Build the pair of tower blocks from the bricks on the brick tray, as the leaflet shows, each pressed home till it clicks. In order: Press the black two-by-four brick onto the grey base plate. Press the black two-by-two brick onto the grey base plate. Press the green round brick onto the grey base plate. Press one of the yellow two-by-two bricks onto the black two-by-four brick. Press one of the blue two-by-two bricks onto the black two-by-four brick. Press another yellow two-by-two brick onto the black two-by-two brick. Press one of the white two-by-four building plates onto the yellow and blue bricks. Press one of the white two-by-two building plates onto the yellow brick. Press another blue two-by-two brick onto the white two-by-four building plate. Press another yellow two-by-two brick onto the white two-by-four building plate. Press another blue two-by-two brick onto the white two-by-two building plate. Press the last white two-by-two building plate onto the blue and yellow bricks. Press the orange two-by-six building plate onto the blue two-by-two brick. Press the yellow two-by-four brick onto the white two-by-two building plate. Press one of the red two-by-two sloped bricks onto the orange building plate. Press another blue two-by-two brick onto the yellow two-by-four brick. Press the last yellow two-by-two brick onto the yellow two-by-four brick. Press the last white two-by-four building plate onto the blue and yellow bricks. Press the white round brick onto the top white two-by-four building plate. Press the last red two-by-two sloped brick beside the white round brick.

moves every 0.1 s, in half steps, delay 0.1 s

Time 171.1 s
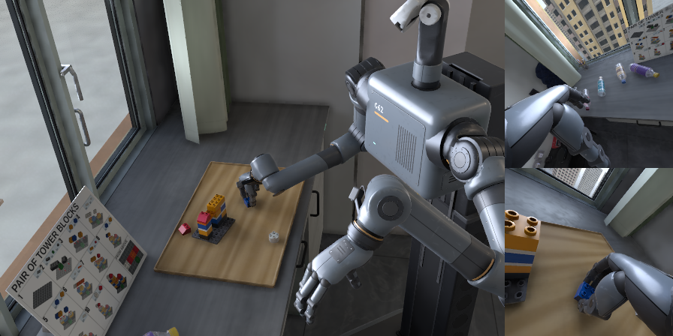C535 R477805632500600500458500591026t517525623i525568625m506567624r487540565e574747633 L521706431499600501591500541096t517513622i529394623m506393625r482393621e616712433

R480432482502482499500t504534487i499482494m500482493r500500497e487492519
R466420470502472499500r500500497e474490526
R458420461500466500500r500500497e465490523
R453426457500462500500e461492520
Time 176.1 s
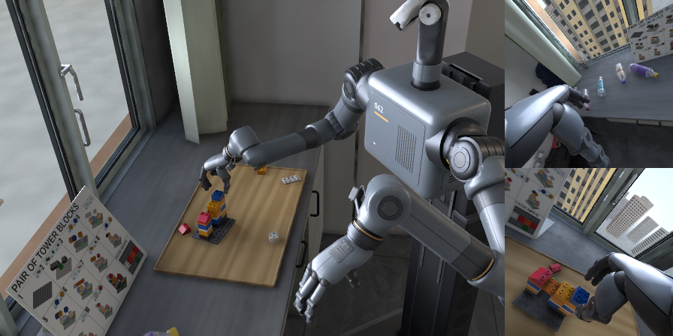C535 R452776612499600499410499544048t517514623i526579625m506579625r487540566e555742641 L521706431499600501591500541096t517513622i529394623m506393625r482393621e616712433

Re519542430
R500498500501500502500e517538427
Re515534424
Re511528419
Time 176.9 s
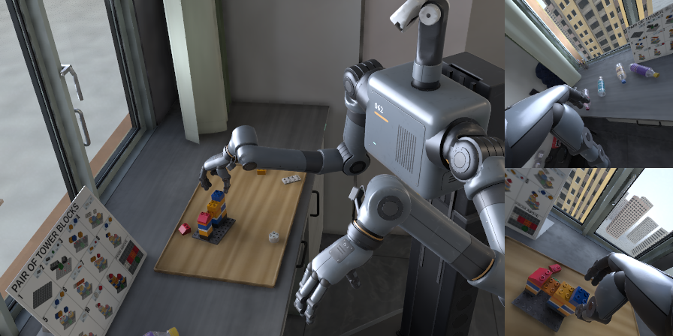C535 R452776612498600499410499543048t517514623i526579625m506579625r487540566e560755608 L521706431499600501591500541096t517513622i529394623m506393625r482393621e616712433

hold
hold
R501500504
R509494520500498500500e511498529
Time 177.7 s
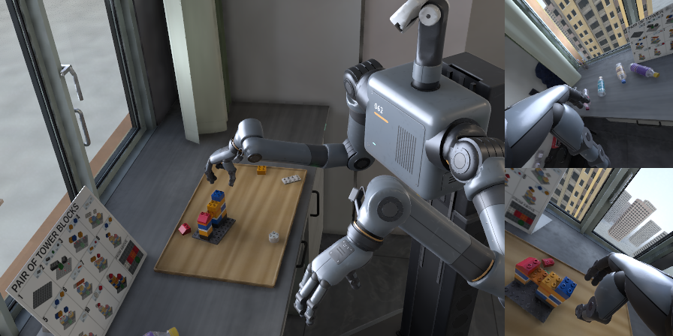C535 R459776624498600500407499537048t517514623i526579625m506579625r487540566e568752621 L521706431499600501591500541096t517513622i529394623m506393625r482393621e616712433

R550528595500486500500
R550532592500486500500
R548534593502488499500
R550536595502488499500
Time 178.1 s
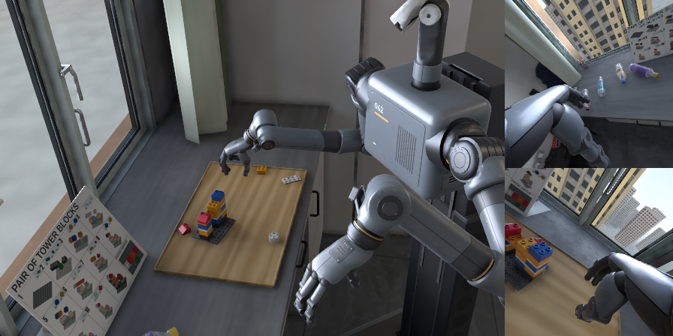C535 R470783645499600500404499528048t517514623i526579625m506579625r487540566e582747631 L521706430499600501591500541096t517513622i529394623m506393625r482393621e616712433

R548538593500486500500
R550538592500486500500
R549540590500488500500
R543538582502490499500
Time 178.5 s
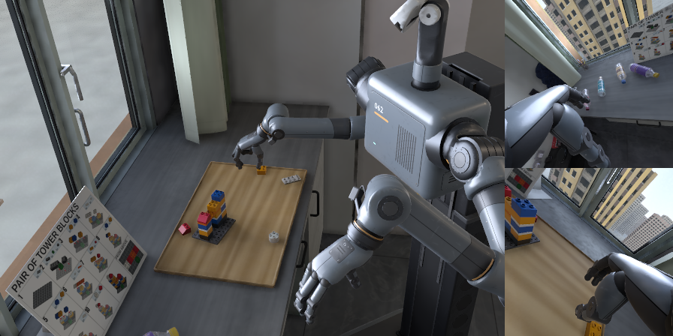C535 R480791664499600499402499518048t517514623i526579625m506579625r487540566e590739639 L521706431499600501591500541096t517513622i529394623m506393625r482393621e616712433

R539536573502490499500
R530532557500492500500
R522528541500494500500
R511516522
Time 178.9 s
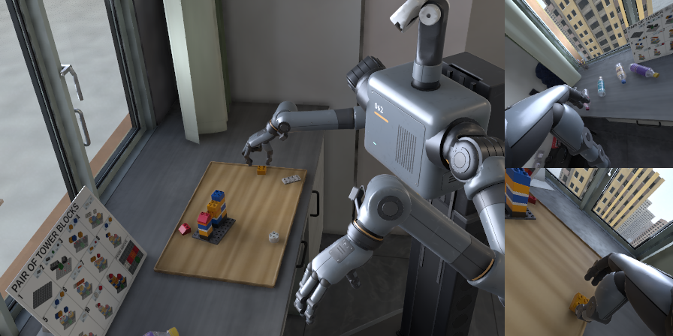C535 R487798677500600500401500512048t517514623i526579625m506579625r487540566e593734645 L521706431499600501591500541096t517513622i529394623m506393625r482393621e616712433

hold
R500500500
hold
R502502499t500503500i500497500m500496500
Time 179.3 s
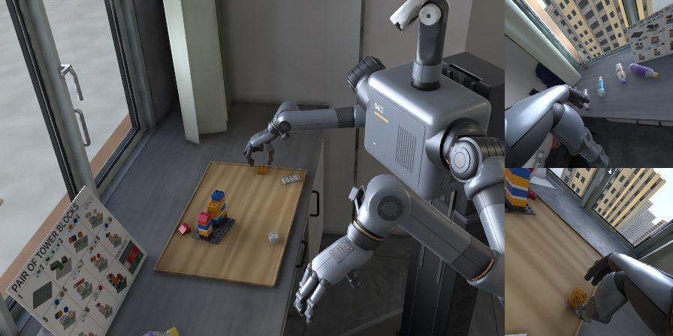C535 R488799678500600500401500512048t517514623i526579625m506579625r487540566e593734645 L521706431499600501591500541096t517513622i529394623m506393625r482393621e616712433

R500514497t500505500i500495500m500494500
R501526494t500505500i500495500
R499528496t500504500i500495500m500494500
R500526497t500504500i499495500m500494500
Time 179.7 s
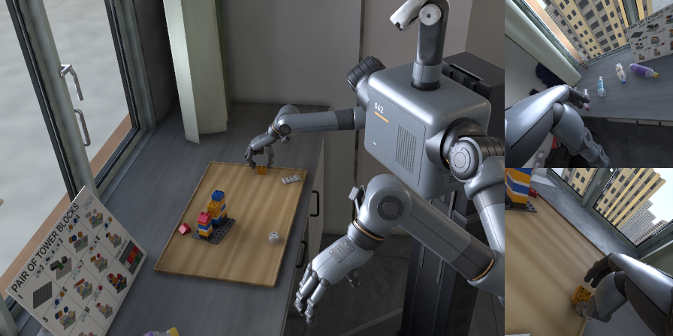C535 R488803677500600500401500512037t517519623i526573625m506573625r487540566e592735644 L521706431499600501591500541096t517513622i529394623m506393625r482393621e616712433

R500520500t500504500i499495500m500494500
R500514500t500504500i499494500m500494500
Rt500504500i499494500m500494500
R500502500t500501500i500499500m500498499
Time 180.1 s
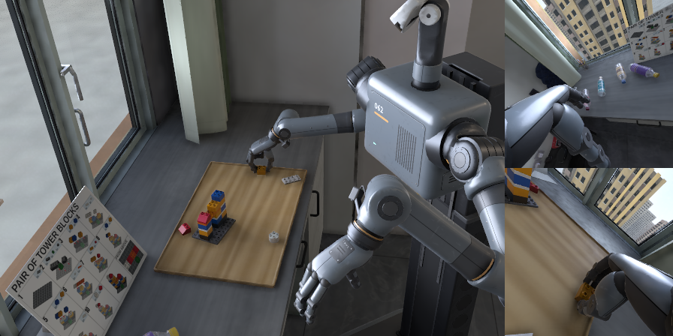C535 R488806677500600500401500512028t517521624i525567625m506566626r487540566e591736644 L521706431499600501591500541096t517513622i529394623m506393625r482393621e616712433

Rt501514497i500494498m500494497r500500499
R500498500t502527492i499488496m500488494r500500497
R495480493501502502500t504535487i499484494m500484493
R491460484r500500497
R482450461500506500500t504534488i499483495m500483493r500500497
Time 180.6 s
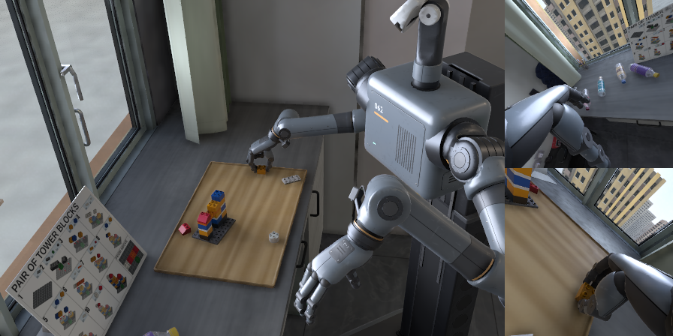C535 R487803676499600500401499512025t517524623i525566624m506566624r487540564e592736643 L521706431499600501591500541096t517513622i529394623m506393625r482393621e616712433

R471448438499508498500r500500497
R463448423500510500500t504534487r500500497
R459448421500510500500
R457450418500510500500r500501497
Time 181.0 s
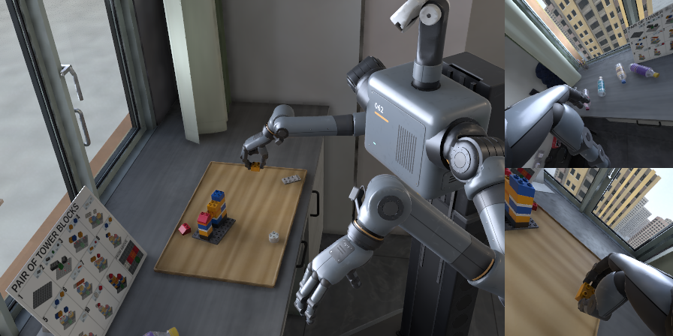C535 R481792663499600500402499519025t516524623i525566625m506566625r487540560e590741637 L521706431499600501591500541096t517513622i529394623m506393625r482393621e616712433

R460452418499510498500
R460452416499510498500
R457454415500510500500i499482494r500501499
R456456416500510500500
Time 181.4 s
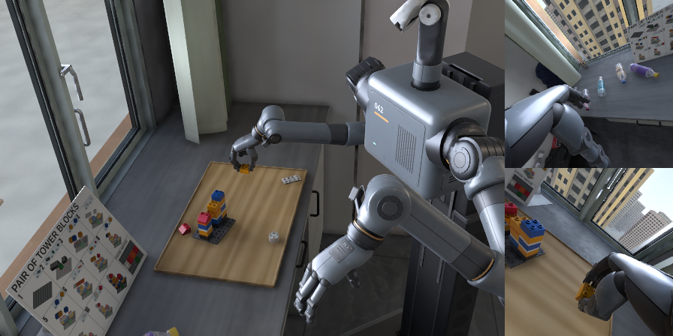C535 R472782645500600500404500526025t516524623i525567625m506566625r487541558e582747631 L521706431499600500591500541096t517513622i529394623m506393625r482393621e616712433

R457460415500510500500
R456462413500512500500
R455464412500512500500
R454468410499510498500
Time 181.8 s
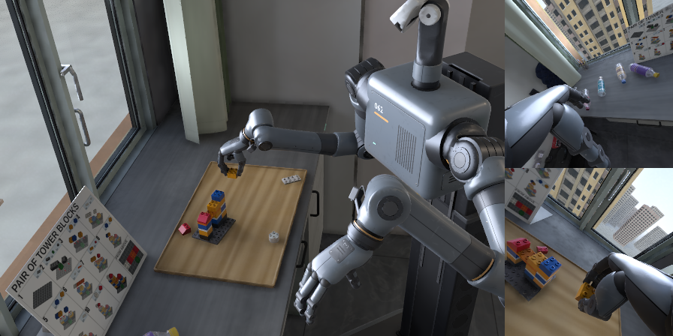C535 R462773627499600500406499535025t516524623i525567625m506566625r487542557e569751623 L521706431499600500591500541096t517513622i529394623m506393625r482393621e616712433

R455476409499510498500
R457490411500512500500
R458506417500510500500e445502468
R469528439500506500500e464496494
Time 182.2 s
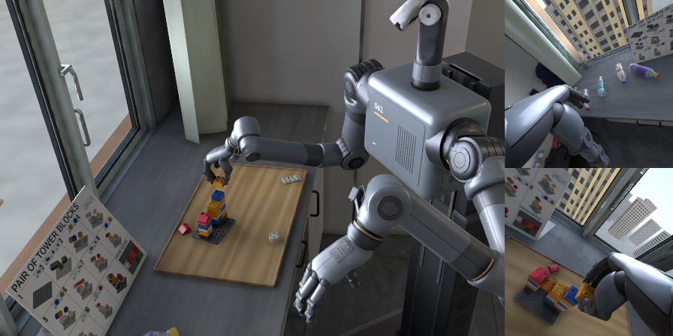C535 R452770608500600501409500542025t516524623i525567625m506566625r487542557e555753615 L521706431499600501591500541096t517513622i529394623m506393625r482393621e616712433

R480546465500504500500e486496508
R489548491e500498507
R492536506
R496518508498500501500
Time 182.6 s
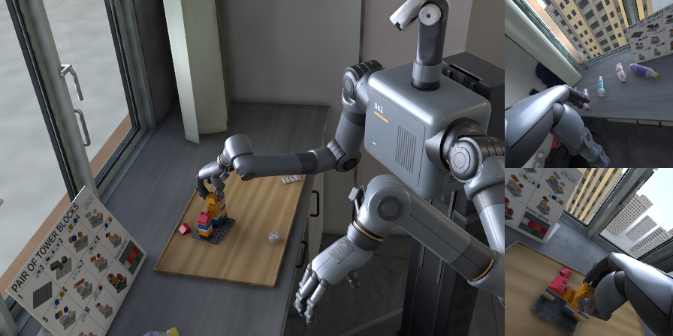C535 R448778601500600501411500545025t516524623i525567625m506566625r487542557e553753616 L521706431499600501591500541096t517513622i529394623m506393625r482393621e616712433

hold
R501500502
hold
hold
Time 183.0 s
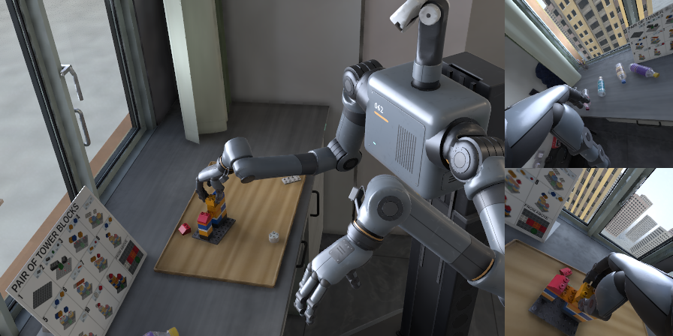C535 R448779602500600500411500545025t516524623i525567625m506566625r487542557e554753616 L521706431499600501591500541096t517513622i529394623m506393625r482393621e616712433

R503502505500496503500
R506504508500492503500
R504506509500494503500
R500508507
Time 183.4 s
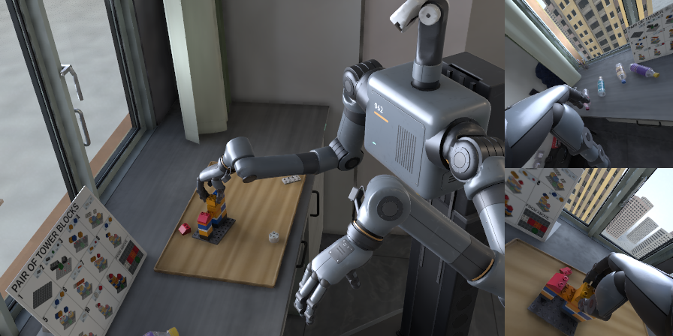C535 R449780603498600500409498542025t516524623i525567625m506566625r487542557e556753618 L521706431499600501591500541096t517513622i529394623m506393625r482393621e616712433

R497510507
R496508505
hold
hold
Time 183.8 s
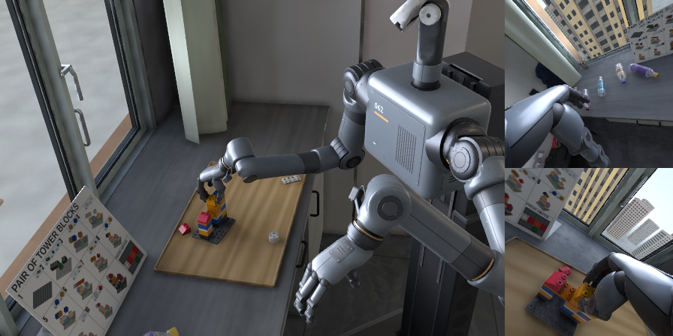C535 R448782605498600500409498541025t516525623i525567625m506566625r487542557e556752618 L521706431499600501591500541096t517513622i529394623m506393625r482393621e616712433

R500502497
R502502496
R502508496t506534488r500501499
R503514498
R503520500
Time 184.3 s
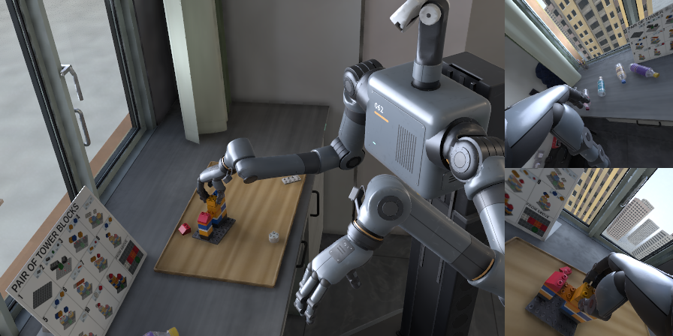C535 R448782604497600500409498541025t517525623i525567625m506566625r486543556e556753618 L521706431499600501591500541096t517513622i529394623m506393625r482393621e616712433

R503526500
R501524502
hold
Rt503534487
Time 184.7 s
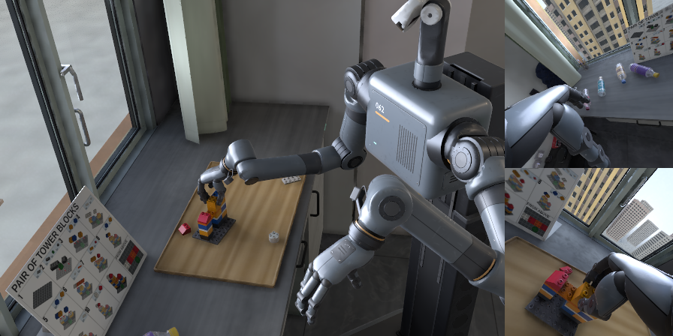C535 R448783604497600500409497541025t517525623i525567625m506566624r486543556e557753618 L522706430499600501591501541096t517513622i529394623m506393625r482393621e616712433

hold
R503520500t502526492i499486496m500487495
R502514499t501509498i500495499m500495499
R502506499t501499500i500501500m500501500
R500502497t501499500i500501500
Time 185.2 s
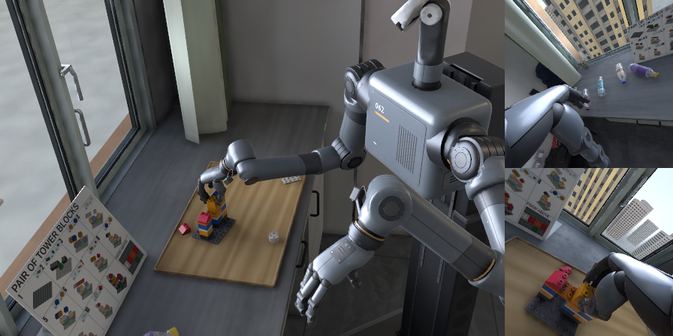C535 R448783604497600500409498541027t517523623i525568625m506567625r486543556e557753617 L521706431499600501591500541096t517513622i529394623m506393625r482393621e616712433

R499498498t500499500i500501500m500501500
R499496498t500498500i500502500m500502500
R500492500t500495500i501506500m500506500r500499502
R500474500t500490500i501510500m500511500r500499505
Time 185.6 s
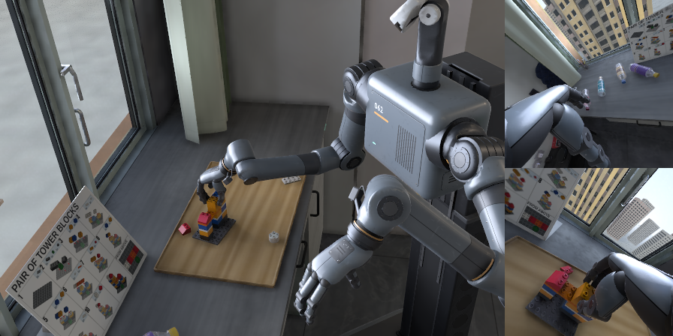C535 R448782604498600500409498541034t517520623i526571625m506570625r486543556e556753617 L521706431499600501591500541096t517513622i529394623m506393625r482393621e616712433

R500460500t500493500r500499505
R500468500t500497500r500499505
Rr500499505
Rr500499505
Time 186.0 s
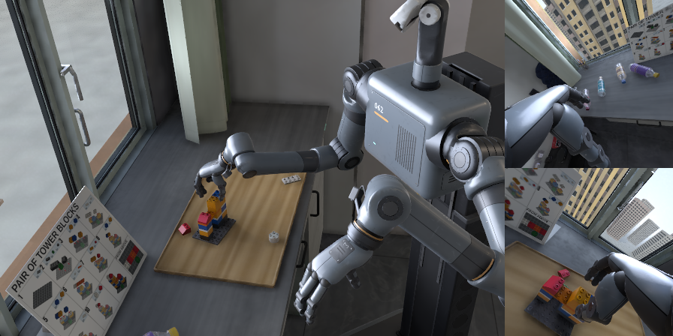C535 R448776604498600500409498541049t517514623i526579625m506579625r487541563e555752617 L521706431499600501591500541096t517513622i529394623m506393625r482393621e616712433

hold
hold
Rt500498501i501504501m500495498
Rt500489501i501512501m500479488
Rt500480500i502517500m500468469
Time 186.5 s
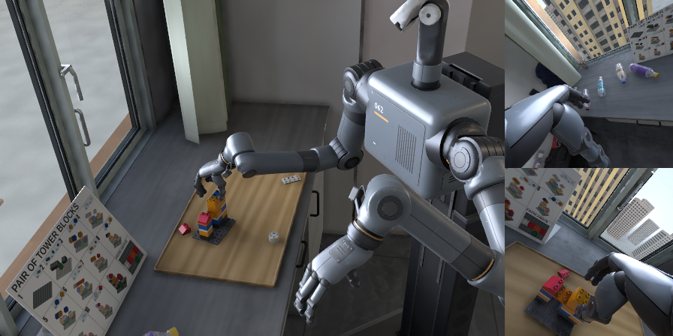C535 R448776604498600500409498541050t517512624i527582626m506576623r487540566e555752617 L521706431499600501591500541096t517513622i529394623m506393625r482393621e616712433

Rt500478498i502521498m500473460
Rt500484497m500486469
Rm500498484
Rm500499492
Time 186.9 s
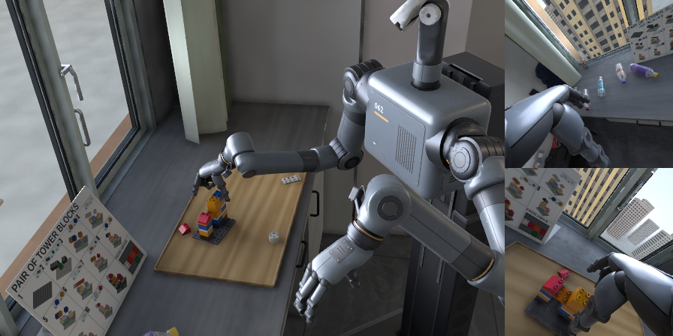C535 R448776604498600500409498541068t517489622i529604624m506544581r487540566e555752617 L521706431499600501591500541096t517513622i529394623m506393625r482393621e616712433

Rm500500495
hold
hold
hold
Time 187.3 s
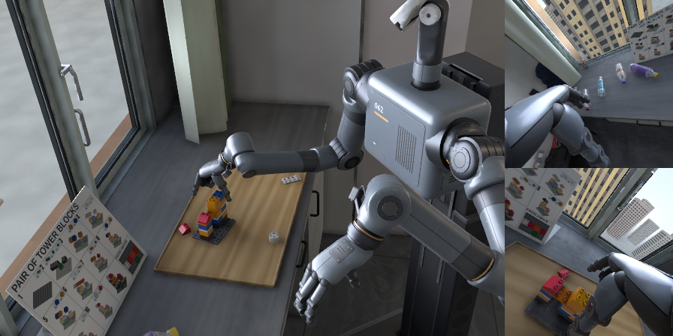C535 R448777604498600500409498541070t517487622i529604624m506544575r487540566e555752617 L521706431499600501591500541096t517513622i529394623m506393625r482393621e616712433

R515496514500508500500t500505501i500499500
R534492530500516500500t500513502i499493501
R552500546500524500500t500516499i499489500
R565512557500528500500t500515494i499491499e558498520
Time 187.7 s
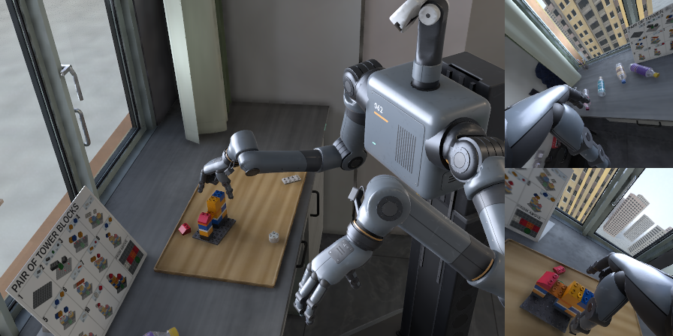C535 R455776609498600500414498551054t517499623i528595627m506544575r487540566e561753617 L521706431499600501591500541096t517513622i529394623m506393625r482393621e616712433

R573524561499532498500t500513487e565490537
R575530565499534498500t500512487i499494492e567488533
R573532566500534497500t500511491i499489485e568484528
R575532565500534497500t500505496i499489486e566482524
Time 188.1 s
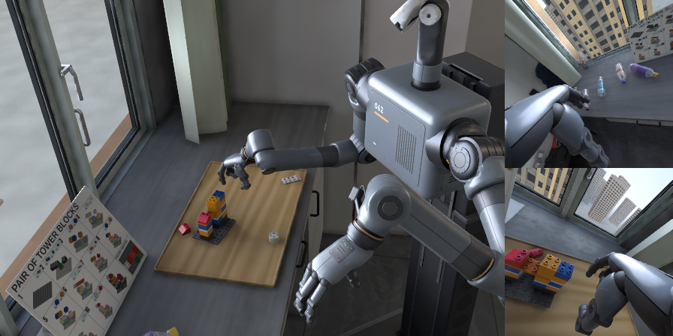C535 R471782623498600500429499570030t517516609i527582618m506544575r487540566e576751624 L521706431499600501591500541096t517513622i529394623m506393625r482393621e616712433

R574534563500534500500t500502498i499490491e565480516
R575536565500534500500t500503499i500500501e562476522
R573536566499534498500t501511498i500494498m500500498r500500498e558476516
R572536564499534498500t500501500i500498499m500500499r500500501e552472518
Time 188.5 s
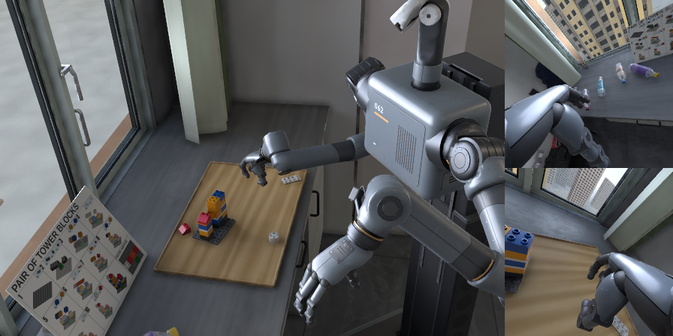C535 R487789637498600500449499586021t517522607i526575611m506544575r487540566e589746628 L521706431499600501591500541096t517513622i529394623m506393625r482393621e616712433

R571538563499534498500t500505499i499490495m500500498r500500499e547470518
R572540564500534497500t500496501i500499500m500500501r500500501e544474511
R574542563500532497500t500501500i500497500m500500501r500500499e540472516
R570540561499532498500t500497501i500503502r500500501e537474511
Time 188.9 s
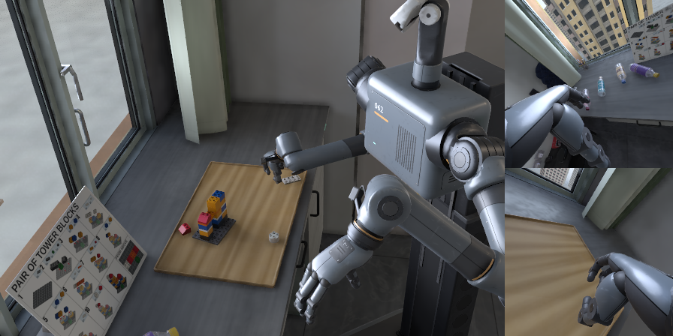C535 R502797650499600500472500596017t517523607i526569608m506544574r487540566e599739631 L521706431499600501591500541096t517513622i529394623m506393625r482393621e616712433

R564538556500530500500e529478506
R555534547500526500500e522484504
R544532538500520500500i500501500e515484511
R530526525500514500500e509490509
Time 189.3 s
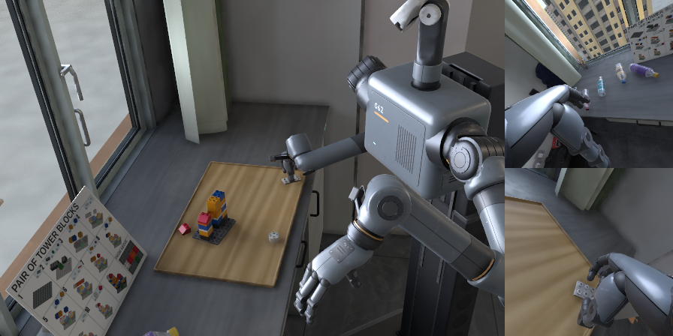C535 R514804661499600500491500600019t517521608i526571609m506544574r487540567e605735633 L521706431499600501591500541096t517513622i529394623m506393625r482393621e616712433

R515516514
hold
hold
R500498500
R500500500t500503500i500497500
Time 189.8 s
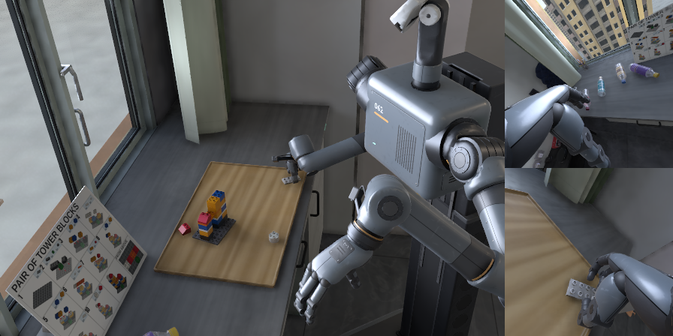C535 R516806663499600500494500600019t517521608i526571609m506544574r487540567e605735633 L521706431499600501591500541096t517513622i529394623m506393625r482393621e616712433

R500506503499502498500t500505500i500495500
R498512504i500495500
R498512504i500495500
R498508501i500495500
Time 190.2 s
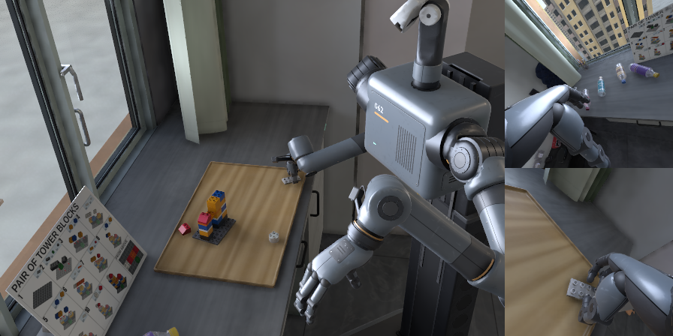C535 R516808663500600500495500600012t517526608i526566609m506544574r487540567e604735633 L521706431499600501591500541096t517513622i529394623m506393625r482393621e616712433

Rt500502500i500495500
R500502500t500502500i500495500
R500504500t500503500i500495500
Rt500503500i500495500
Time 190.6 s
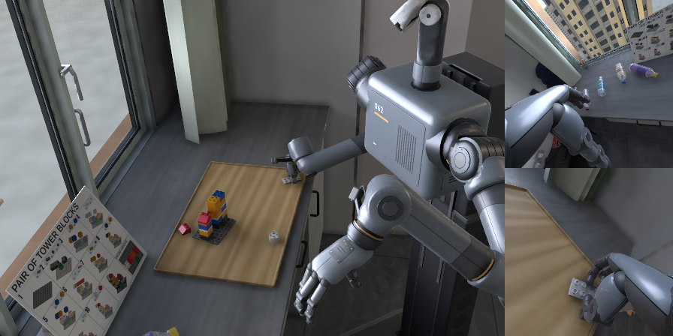C535 R516809663500600500494500600007t517528608i525560609m506544574r487540567e604736633 L521706431499600501591500541096t517513622i529394623m506393625r482393621e616712433

Rt500501499i500498499r500500499
Rt501502498i500497498m500500497r500500497
R500504500
R500502500t501504498i500496498m500500497r500500497
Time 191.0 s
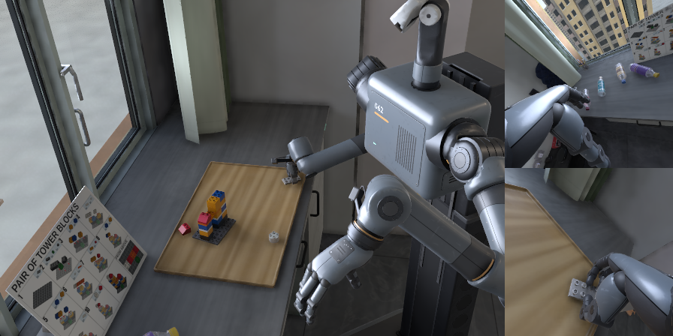C535 R516809663500600500494500600007t517528608i525560609m506544572r487540564e604736633 L521706431499600501591500541096t517513622i529394623m506393625r482393621e616712433

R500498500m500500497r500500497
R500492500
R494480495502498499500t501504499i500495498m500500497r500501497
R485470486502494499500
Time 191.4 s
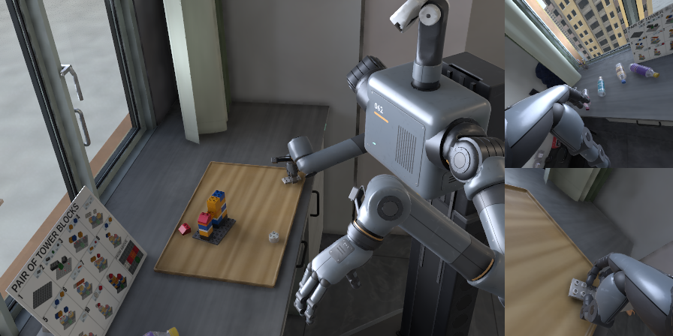C535 R516807663500600500494500600007t517528608i525560610m506544569r487541561e604736633 L521706431499600501591500541096t517513622i529394623m506393625r482393621e616712433

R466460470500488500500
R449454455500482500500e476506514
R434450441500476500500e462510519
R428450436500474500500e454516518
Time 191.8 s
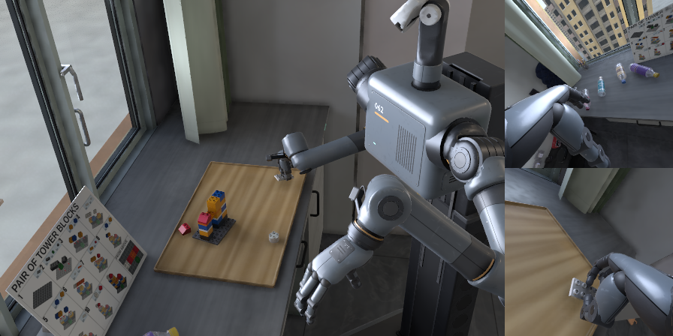C535 R506798654500600501481500598005t517529608i525558609m506544568r487541560e599737636 L521706431499600501591500541096t517513622i529394623m506393625r482393621e616712433

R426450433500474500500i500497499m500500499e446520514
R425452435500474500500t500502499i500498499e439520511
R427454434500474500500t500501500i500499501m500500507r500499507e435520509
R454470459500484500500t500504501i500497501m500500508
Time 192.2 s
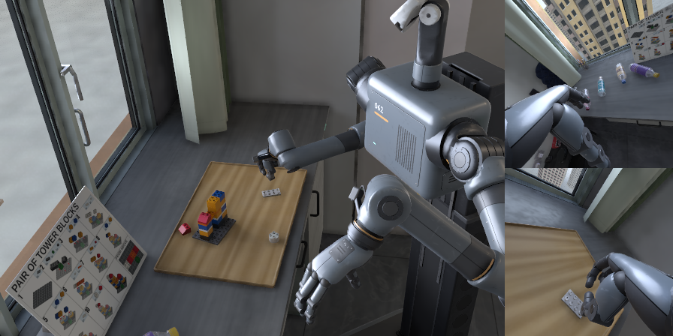C535 R489788640500600501463499593000t518533607i525554608m506544569r487541561e586741638 L521706431499600501591500541096t517513622i529394623m506393625r482393621e616712433

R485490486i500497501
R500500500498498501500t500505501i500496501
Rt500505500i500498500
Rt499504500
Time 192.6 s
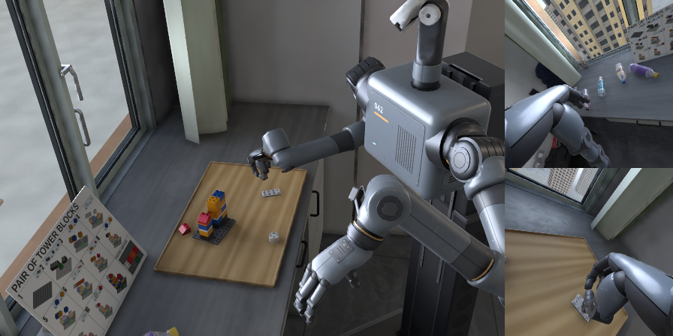C535 R487786638500600500460500592000t518538608i524551609m506544575r487540567e585742639 L521706431499600501591500541096t517513622i529394623m506393625r482393621e616712433

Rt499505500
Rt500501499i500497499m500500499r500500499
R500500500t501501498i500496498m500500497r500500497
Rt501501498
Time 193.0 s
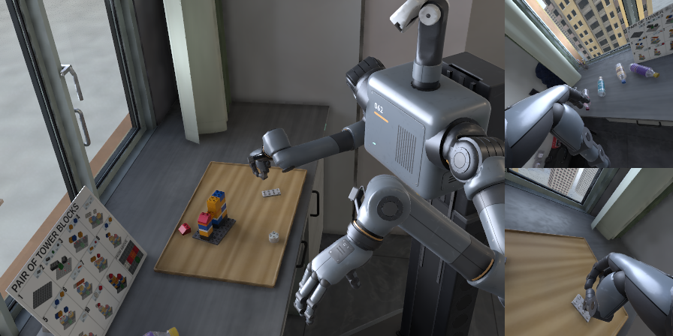C535 R487786638500600500460500592000t517539608i524550609m506544574r487540565e585742639 L521706431499600501591500541096t517513622i529394623m506393625r482393621e616712433

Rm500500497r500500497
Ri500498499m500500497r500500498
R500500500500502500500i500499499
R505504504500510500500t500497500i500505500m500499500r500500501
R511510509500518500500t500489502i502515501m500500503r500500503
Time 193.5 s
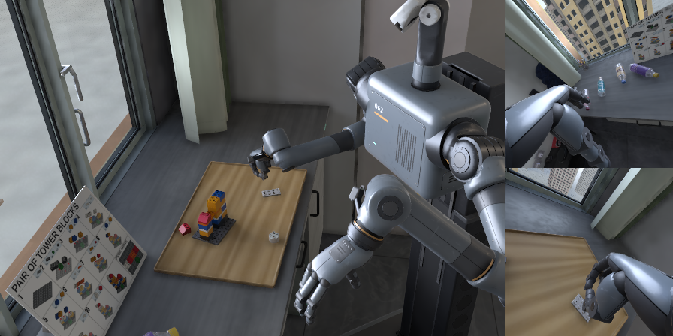C535 R488786638500600500461500592000t517539607i524550609m506544570r487540562e585742638 L521706431499600501591500541096t517513622i529394623m506393625r482393621e616712433

R518522512500526500500t501485499i502518500m500500505r500500504
R523534515500534500500t500486501i501516500
R523544518499538498500t500491501
R523550518499538498500t499496500
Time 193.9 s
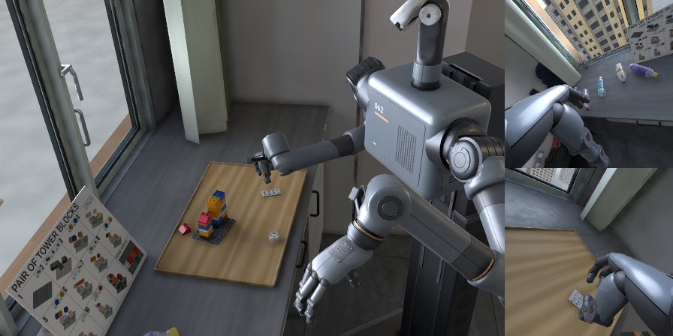C535 R492792641500600500482500598016t518524608i526570609m506544575r487540566e585745632 L521706431499600501591500541096t517513622i529394623m506393625r482393621e616712433

R522550517500536500500e494512475
R519548513500532500500
R515544511500524500500
R510536508500518500500
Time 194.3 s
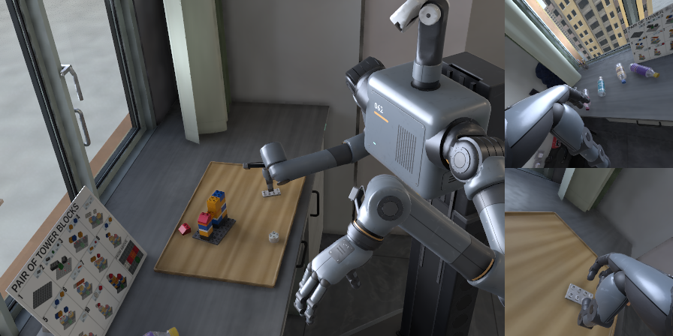C535 R496802644500600500507500600020t517521607i526572609m506544575r487540567e584748626 L521706431499600501591500541096t517513622i529394623m506393625r482393621e616712433

R506520505
hold
hold
R500500500
